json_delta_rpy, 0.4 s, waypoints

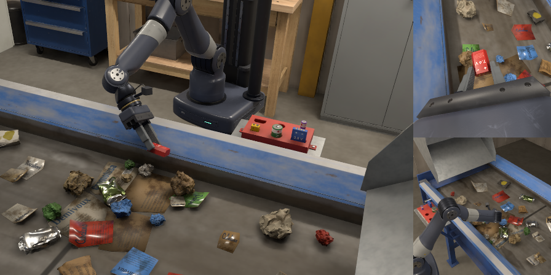R 612 177 160, 12 73 -67, 90 21 38, 37. Camera 1481 904 914, -71 -45 -54, -56 83 5

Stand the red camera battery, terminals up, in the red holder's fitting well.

{"arm": {"position": {"x": -46.5, "y": 21.7, "z": 46.6}, "rotation": {"roll": -9.9, "pitch": -20.2, "yaw": 30.7}, "grip": 0.00}}
